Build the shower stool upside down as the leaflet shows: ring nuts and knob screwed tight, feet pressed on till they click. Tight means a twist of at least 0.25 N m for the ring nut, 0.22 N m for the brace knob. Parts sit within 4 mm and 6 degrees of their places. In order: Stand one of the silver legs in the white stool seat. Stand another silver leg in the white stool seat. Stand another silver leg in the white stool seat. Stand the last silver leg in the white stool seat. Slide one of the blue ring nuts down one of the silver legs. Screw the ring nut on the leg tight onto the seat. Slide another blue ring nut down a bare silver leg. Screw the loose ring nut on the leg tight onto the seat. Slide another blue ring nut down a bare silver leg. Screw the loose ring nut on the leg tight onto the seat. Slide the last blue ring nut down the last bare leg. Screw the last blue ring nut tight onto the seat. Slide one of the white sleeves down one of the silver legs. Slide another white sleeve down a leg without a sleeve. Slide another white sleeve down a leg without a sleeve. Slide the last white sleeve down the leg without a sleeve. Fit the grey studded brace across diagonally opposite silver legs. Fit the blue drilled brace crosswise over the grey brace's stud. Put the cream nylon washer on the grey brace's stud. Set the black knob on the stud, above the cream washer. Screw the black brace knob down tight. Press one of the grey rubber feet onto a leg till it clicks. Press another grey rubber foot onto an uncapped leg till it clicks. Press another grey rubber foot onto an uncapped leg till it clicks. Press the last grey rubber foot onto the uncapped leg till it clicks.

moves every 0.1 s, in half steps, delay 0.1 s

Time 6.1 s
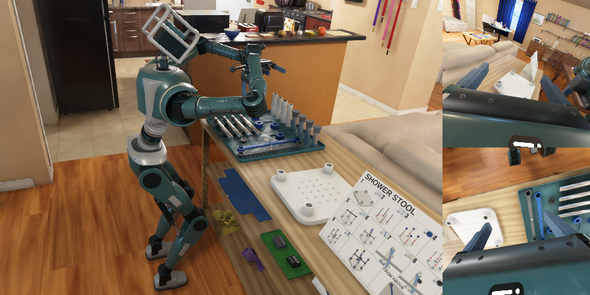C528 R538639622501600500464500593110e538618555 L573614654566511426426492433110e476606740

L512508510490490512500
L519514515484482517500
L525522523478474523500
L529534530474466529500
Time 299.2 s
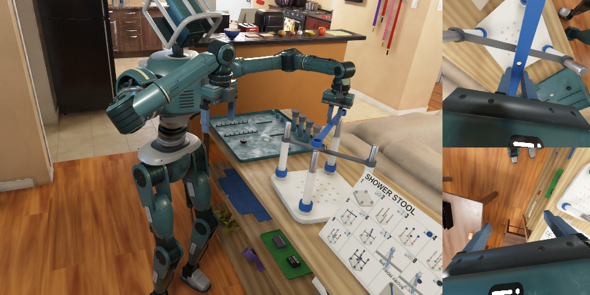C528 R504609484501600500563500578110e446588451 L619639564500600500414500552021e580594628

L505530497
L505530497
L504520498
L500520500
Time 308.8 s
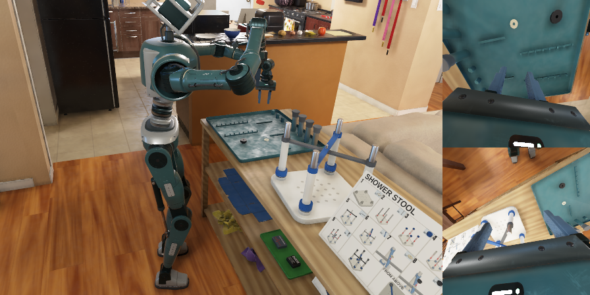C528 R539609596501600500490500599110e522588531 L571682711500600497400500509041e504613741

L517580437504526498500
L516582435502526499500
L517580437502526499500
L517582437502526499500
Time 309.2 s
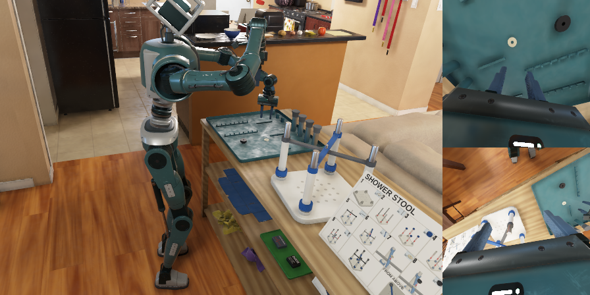C528 R539609596501600500490500599110e522588532 L574697700500600498403500526041e509620733

L516576438502526499500
L509548461502516499500
hold
hold
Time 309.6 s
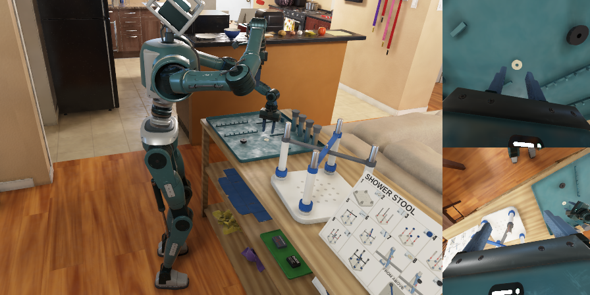C528 R539609596501600500490500599110e522588532 L576712688499600500409499541041e514628719

hold
L500500500
hold
L502500499
hold
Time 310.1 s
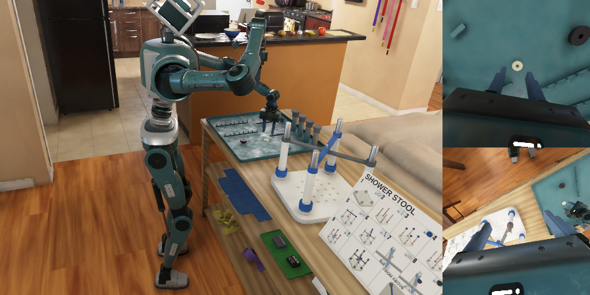C528 R539609596501600500490500599110e522588532 L577712688500600500409500541041e514628719

hold
hold
L496538502
L495572503e498536470
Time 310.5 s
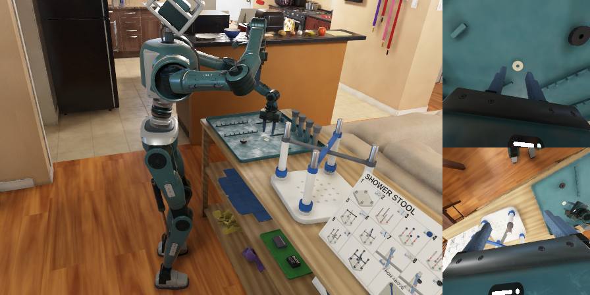C528 R539609596501600500490500599110e522588532 L577712688500600500409500541041e514630718

L494572501e497534468
L500540500
L500518500
hold
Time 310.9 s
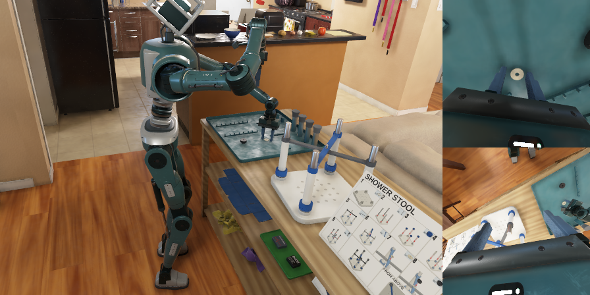C528 R539609596501600500490500599110e522588531 L576724688500600500409500541041e514635714

hold
hold
L498502501
hold
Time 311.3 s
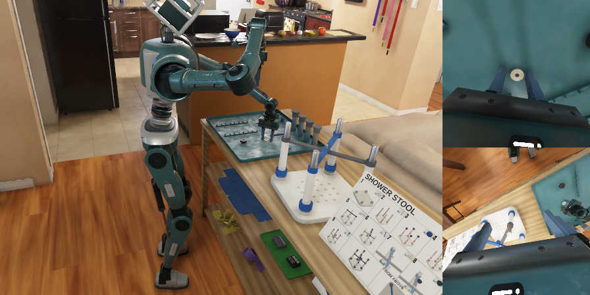C528 R539609596501600500490500599110e522588531 L576724688500600500409500541041e514635714

L500500500500500500460
hold
hold
hold
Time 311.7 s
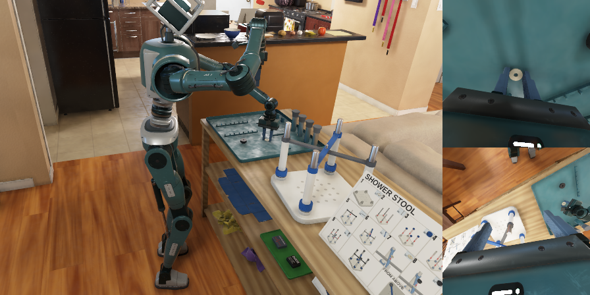C528 R539609596501600500490500599110e522588531 L576724688500600500409500541026e514635714

hold
hold
L499476503
L498434505500498500500
L496402518500492500500
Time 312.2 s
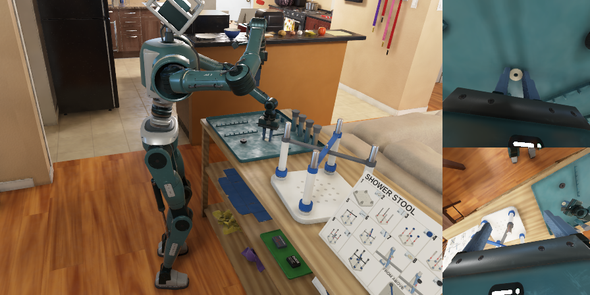C528 R539609596501600500490500599110e522588531 L576722688500600500409500541026e514634715

L490396534501484502500e490436564
L485396550501478502500
L483402558501476502500
L484402560500474500500
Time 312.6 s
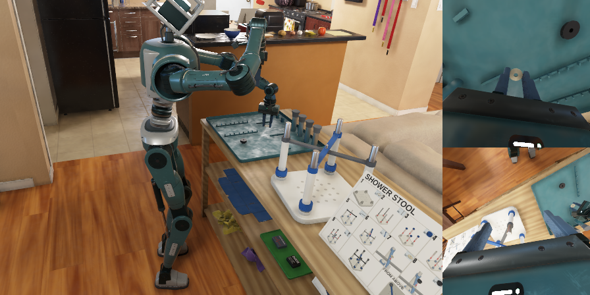C528 R539609596501600500490500599110e522588531 L574702695501600500405500532026e511622729

L484402562500472500500
L484402562500472500500
L483402563499474503500e466452544
L484402560499474503500e468448539
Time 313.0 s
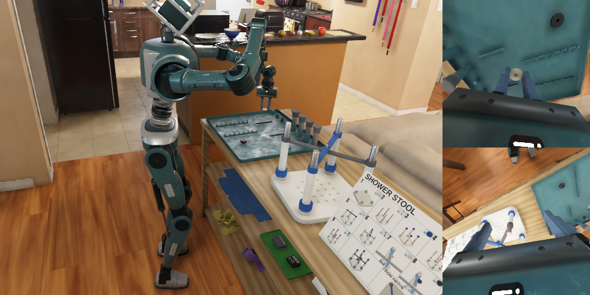C528 R539609596501600500490500599110e522588531 L571681707501600500401501513026e504612741

L484404560501474502500
L484402560501474502500
L484400562500474500500
L484404560500474500500
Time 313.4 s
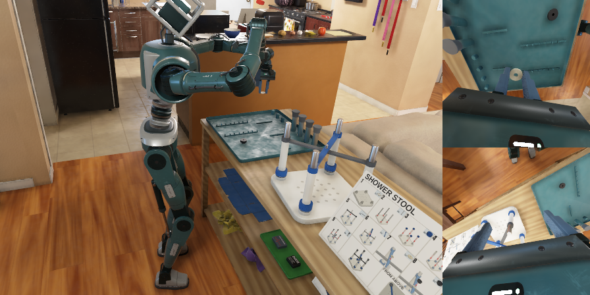C528 R539609596501600500490500599110e522589532 L567661720500600500400500495026e497603748

L484404562500472500500
L488426547501478502500
L494462523
L498492505
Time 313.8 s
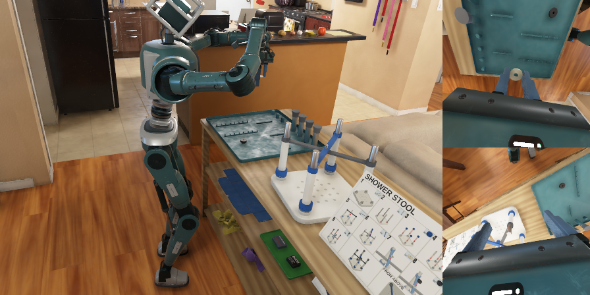C528 R539609596501600500490500599110e522589532 L564642732500600500403500477026e492597752

hold
hold
Re496494497 L500500500 B501498496
B503493484
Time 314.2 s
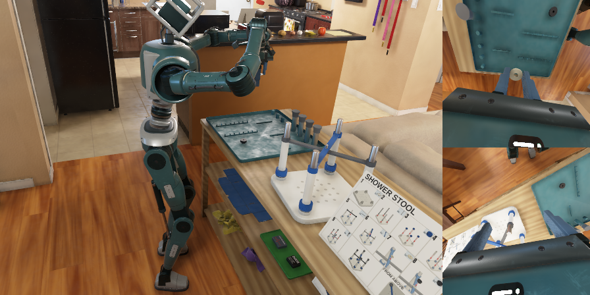C528 R539609596501600500490500599110e522589532 L564641733500600500403500476026e492596752

B507485468
B510478451
B512472440
B513468432
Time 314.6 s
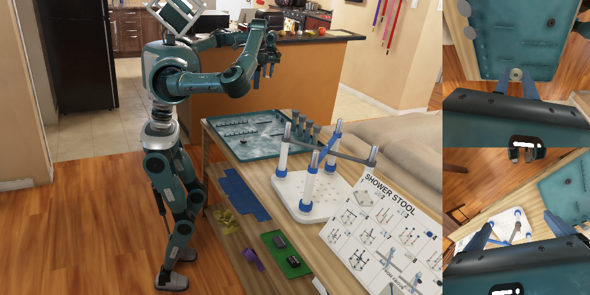C528 R539609583501600500498500600110e516588520 L575641718500600500401500484026e504596742

B514467429
B513468430
B511472439
L498500505499500498500 B510477449
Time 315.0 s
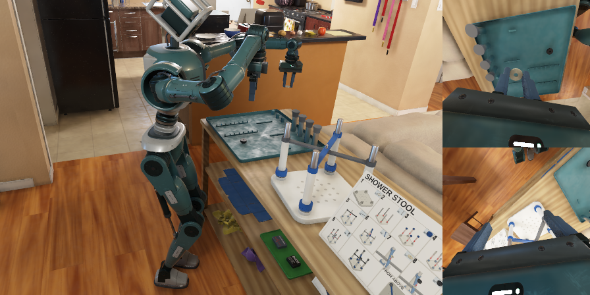C528 R534609551501600500518500598110e499588495 L596641676500600501400500504026e532596715

B507484465
B504492482
B503496490
B506495482
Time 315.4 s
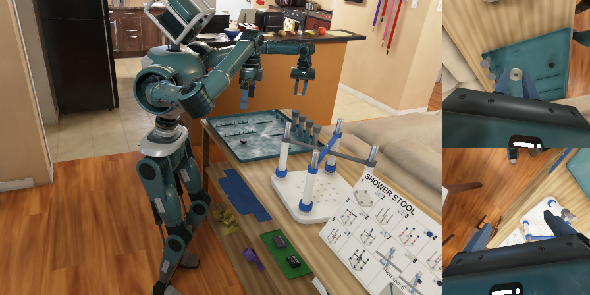C528 R529609534501600500529500596110e487588482 L604641651500600501401500515026e544596697

B512489465
B518482448
L502500490 B523477437
B525475430
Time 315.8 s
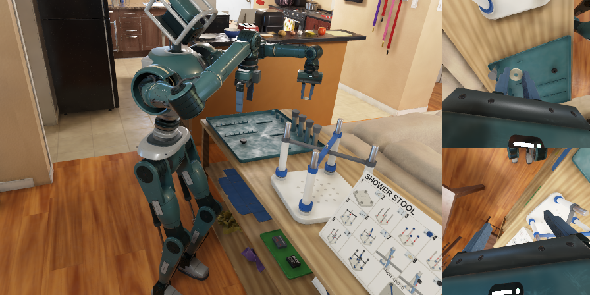C528 R524609520501600499539500592110e475588470 L612641628500600500403500526026e560596675

B525475428
B523476432
B521479439
B517483452
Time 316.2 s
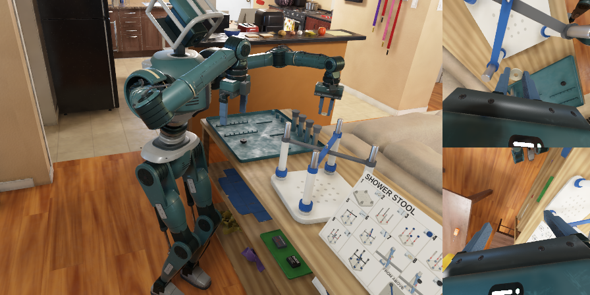C528 R512609494501600500557500582110e454588455 L619641582500600500410500545026e578596640

B511489467
B505495486
hold
hold
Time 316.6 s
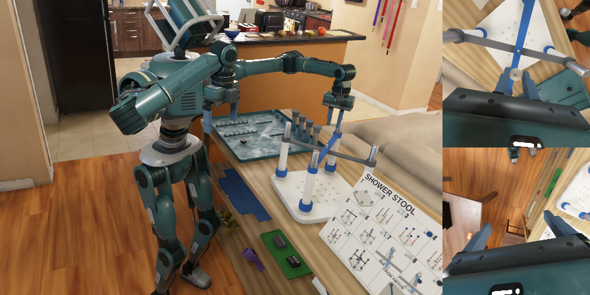C528 R505609484501600500563500578110e447588452 L620641563500600500414500552026e582596628

hold
hold
hold
hold
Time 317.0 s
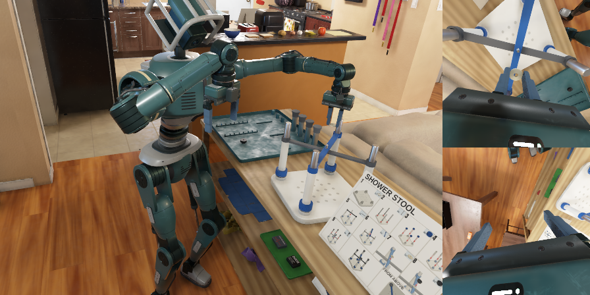C528 R506609485501600500563500578110e448588452 L620641565500600500414500551026e582596629

hold
L498532496
L496562493
L495582491
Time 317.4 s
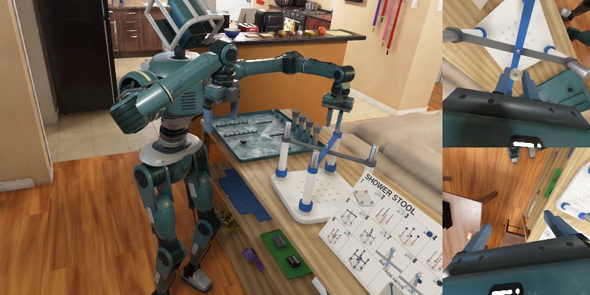C528 R506609485501600499563500578110e448588452 L619647564500600500414500551026e582599629

L497574490497500499500
L496548493
hold
L500500500
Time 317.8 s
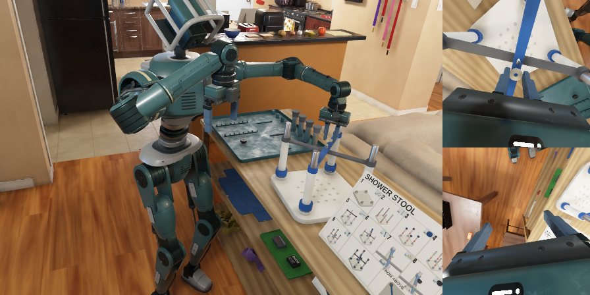C528 R506609485501600499563500578110e448588452 L619657562501600499414501551026e583603629

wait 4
L501498502
hold
hold
hold
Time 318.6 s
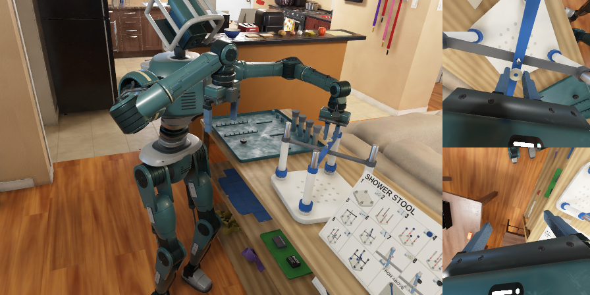C528 R506609485501600499563500578110e448588452 L619657563501600499414501551026e583603629

L488502481
L478504466
L483508471
L495508489
L500508500
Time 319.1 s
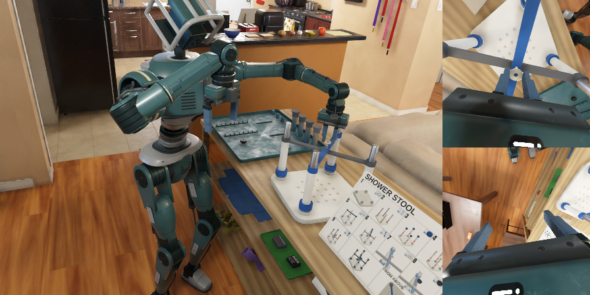C528 R506609484501600500563500578110e448588452 L616658558501600499414501551026e583604626

L499508503
L498514501
L500518500e501502497
L500514500e501500497
